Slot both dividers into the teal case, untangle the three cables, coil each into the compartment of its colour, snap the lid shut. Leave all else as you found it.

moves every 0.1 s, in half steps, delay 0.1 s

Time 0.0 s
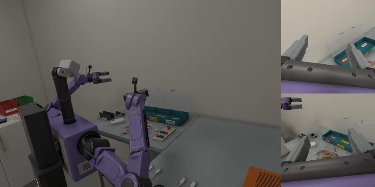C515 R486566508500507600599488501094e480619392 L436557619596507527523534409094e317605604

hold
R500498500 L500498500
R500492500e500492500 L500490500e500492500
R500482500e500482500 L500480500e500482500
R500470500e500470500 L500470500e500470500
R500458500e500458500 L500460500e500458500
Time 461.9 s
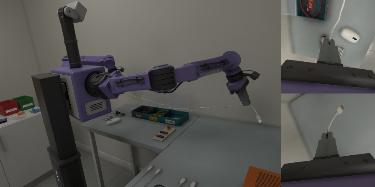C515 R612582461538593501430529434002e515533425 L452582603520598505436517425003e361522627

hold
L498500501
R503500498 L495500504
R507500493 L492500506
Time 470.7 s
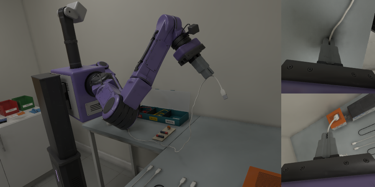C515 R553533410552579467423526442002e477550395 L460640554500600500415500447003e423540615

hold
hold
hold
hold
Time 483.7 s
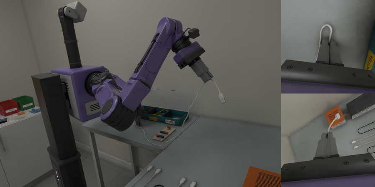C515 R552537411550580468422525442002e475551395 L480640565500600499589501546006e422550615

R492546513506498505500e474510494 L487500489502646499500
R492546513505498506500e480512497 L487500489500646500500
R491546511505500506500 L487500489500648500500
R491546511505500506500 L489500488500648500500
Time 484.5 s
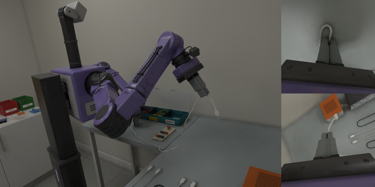C515 R550552415545585473421524443002e469556394 L477640562500600500545500411006e426541612

R492546513505500506500 L487500489500648500519
R491546511506500505500 L487500489500648500500
R491546511506498505500 L487500489500648500527
R491546511506500505500 L487500489500648500500
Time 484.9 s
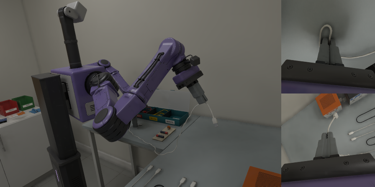C515 R549559417542587475420522444002e468559394 L475640560500600500469500405006e428537610

R492546513505500506500 L487500489500648500535
R492546513505500506500 L489500488500648500500
R492544513505498506500 L490500490500648500523
R491544511505498506500 L493500493500648500500
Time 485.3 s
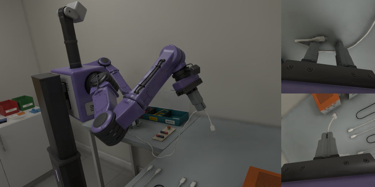C515 R548566419539589478420521444002e466562395 L473640559500600500410500456049e429533608

R491544511505500506500 L495500496500648500507
R491546511506500505500 L496500498500648500500
R492546513506500505500 L500500500500648500508
R492546513506500505500 L500500500500648500500
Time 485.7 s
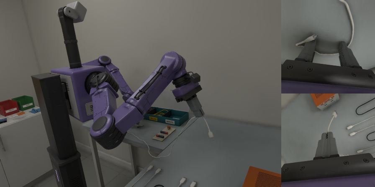C515 R546573420536591481419520445002e464566396 L472640558500600500405500532064e430530606

R493542510505500506500 L500500500500648500508
R494532509 L500500500500648500500
L500500500500648500508
L498500501500648500500
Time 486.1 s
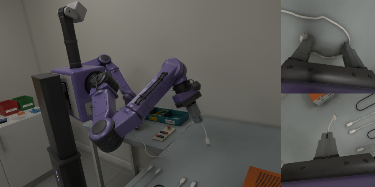C515 R545579422534593483419519445002e462569397 L472640558500600499457501590080e431528604

L498500501500642500500e508484484
L500500500500604500500
L500500500502562499500
hold
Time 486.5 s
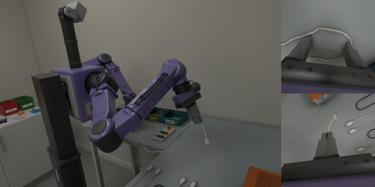C515 R545580422533593483419519445002e462569397 L472641558500600499524501597080e432526603

hold
hold
hold
hold
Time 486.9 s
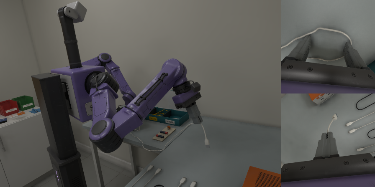C515 R545580422533593483419519445002e462569397 L472641558500600500531500595080e433526602

hold
R508500504 L500496500501470502493
R516498508502500499500 L500492500500440503490
R522498514 L500484500500402503493
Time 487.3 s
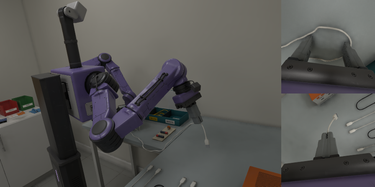C515 R546580422533593483419519445002e462569397 L472640558500600500524500597070e433526602

R526500516504498499500 L500472500500380500490
R527500517 L500450500500372500500
R526500516 L500428500502374499460
R526498516502500499500 L498414501500370500460
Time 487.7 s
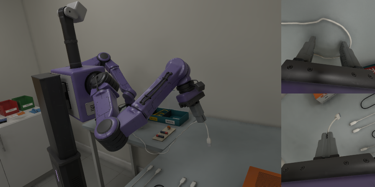C515 R550580425534593485419520445002e466569397 L472635558500600500464500593046e431524603

R526498516502500499500 L498416501500362500470
R526500516503500498500 L498438501500352500500
R527500517 L500464503500348500500e485482506
R527500517 L498486504500346500500e492492503
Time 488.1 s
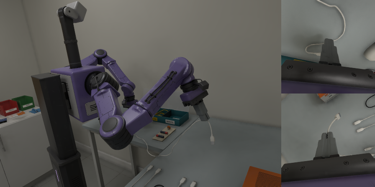C515 R554580427534593486419521445002e471568398 L472624558500600500411500545000e426518606

R526500516502500499500 L498496504500344500500
R518498511 L498500504500344500500
L498500504500344500500
L498500504500344500500
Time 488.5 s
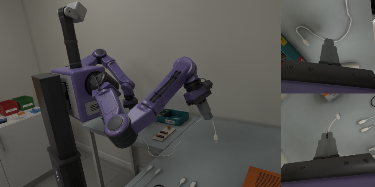C515 R558580429535593487419522445002e474568399 L472623558500600500406500465000e425517607

L498500504500344500500
L497500502500344500500e496504505
L497500502501344502500
L497500502501344502500
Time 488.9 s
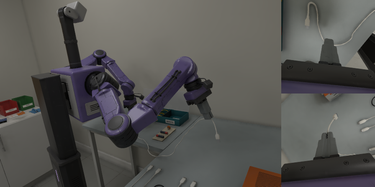C515 R558580429535593487419522445002e475568399 L471623559500600500463500407000e424519609

R500500500 L498500504501344502500
L498500504502344499500
L498500504502344499500
L498500504502344499500
